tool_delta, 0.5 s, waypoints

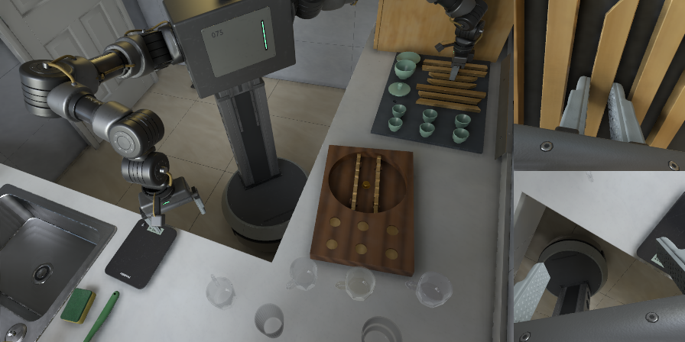R -313 713 435, 0 100 0, -94 0 -35, 110. L 666 978 1173, 0 100 0, 40 0 91, 20. Base. Camera 1010, -12 78 61, 99 16 0

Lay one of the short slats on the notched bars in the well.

R500500500500501500500 L502494462500500500496 B500500499
